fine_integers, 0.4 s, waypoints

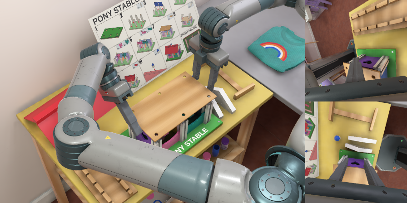R 517 -106 863, 0 4 -100, -100 6 0, 56. L 531 186 864, -65 1 -76, 76 -8 -64, 0. Base. Camera -26 666 1908, 45 -44 -78, -70 -71 0
51660,-10586,86252,-21284,22703,430,5594,53097,18629,86369,-18939,-17453,6855,0,0,0,0

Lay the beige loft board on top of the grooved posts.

51680,-10033,84548,-21156,22593,717,5580,53024,17944,84705,-19006,-17511,6986,0,1,0,-4
